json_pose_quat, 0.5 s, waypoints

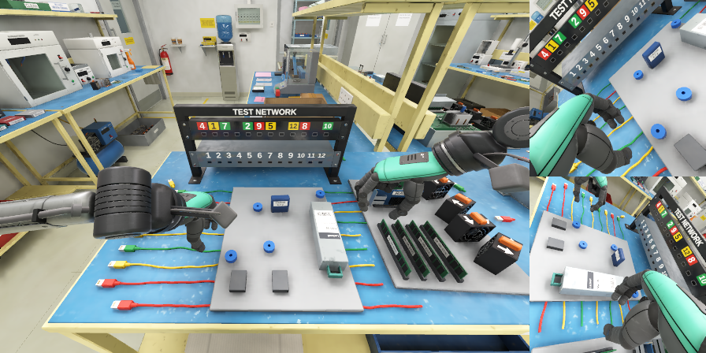R 441 -235 130, -1 0 -100, 53 85 -1, 38, tips 15 20 124, 23 73 126, 6 73 125, -10 40 66, -22 39 60. L 409 124 84, -1 0 -100, -99 12 1, 38, tips 15 -20 124, 24 -73 125, 6 -73 125, -9 -40 66, -21 -39 60. Base. Camera 158 0 433, 79 0 -61, 0 -100 0
{"right": {"position": [0.441, -0.235, 0.130], "rotation": [0.005, -0.273, -0.962, 0.002], "gripper": 0.038, "thumb": [0.015, 0.020, 0.124], "index": [0.023, 0.073, 0.126], "middle": [0.006, 0.073, 0.125], "ring": [-0.010, 0.040, 0.066], "little": [-0.022, 0.039, 0.060]}, "left": {"position": [0.409, 0.124, 0.084], "rotation": [0.002, 0.662, -0.750, -0.003], "gripper": 0.038, "thumb": [0.015, -0.020, 0.124], "index": [0.024, -0.073, 0.125], "middle": [0.006, -0.073, 0.125], "ring": [-0.009, -0.040, 0.066], "little": [-0.021, -0.039, 0.060]}, "base": [0.000, 0.000, 0.000]}

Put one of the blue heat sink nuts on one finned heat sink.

{"right": {"position": [0.445, -0.264, 0.130], "rotation": [0.004, -0.340, -0.940, 0.004], "thumb": [0.015, 0.020, 0.125], "index": [0.024, 0.073, 0.125], "ring": [-0.011, 0.040, 0.066], "little": [-0.021, 0.039, 0.059]}, "left": {"position": [0.396, 0.074, 0.068], "rotation": [0.000, 0.799, -0.602, -0.005]}}
